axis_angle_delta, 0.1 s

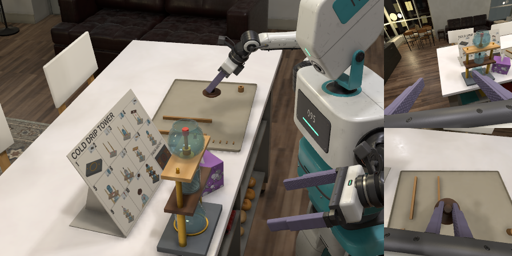R 260 -636 149, 48 -36 -80, -60 -80 0, 22. L 356 318 349, 74 -52 -42, -58 -82 0, 128. Base. Camera 707 1114 1055, -17 -84 -52, -97 23 -4

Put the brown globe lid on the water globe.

right position: 3.3 2.8 3.4; rotation: 0.00 -0.03 1.00 8.2; gripper: 0.0
left position: 0.0 0.0 0.0; rotation: -0.03 -0.90 0.44 0.1
